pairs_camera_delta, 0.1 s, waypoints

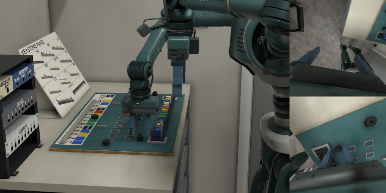R -12 118 1539, 2 96 29, -97 -5 25, 35. L 83 -29 1126, 2 96 30, 14 -29 95, 110. Base. Camera 1487, -2 -96 -30

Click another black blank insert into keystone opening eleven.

R: position x=+0 y=+2 z=+1 rotation rx=+0.0 ry=+0.0 rz=+0.0 | L: position x=+0 y=+0 z=+0 | base forward=+0 left=+0 turn_left=+0.0
